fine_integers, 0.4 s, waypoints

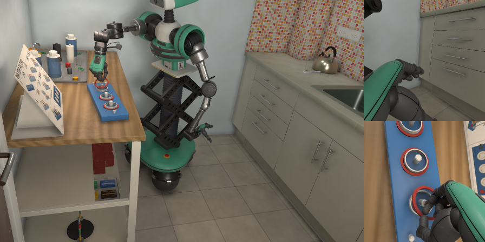R 565 103 924, -38 -21 -90, 76 49 -43, 0, tips 18 37 106, 19 53 108, 7 45 64, -10 42 57, -22 42 52. L -112 350 508, -77 32 -55, 60 63 -48, 96, tips 15 12 123, 21 -106 124, 4 -106 125, -13 -107 122, -28 -104 102. Base. Camera 1317 1486 1532, -62 -63 -47, -75 66 12
56508,10324,92399,-13763,-24974,5482,0,1750,3676,10636,1889,5318,10803,667,4478,6430,-983,4239,5716,-2196,4162,5187,-11185,35037,50817,-10386,-18915,1320,9600,1509,1201,12308,2106,-10568,12422,400,-10623,12529,-1250,-10688,12155,-2811,-10442,10219,0,0,0

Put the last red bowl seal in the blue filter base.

56464,10308,90736,-13721,-24937,5252,0,1767,4028,10490,1985,4842,10508,665,4487,6433,-988,4252,5694,-2169,4165,5186,-11186,35031,50824,-10385,-18916,1319,9600,1509,1201,12308,2106,-10568,12422,400,-10623,12529,-1251,-10688,12155,-2811,-10442,10219,-6,0,-4
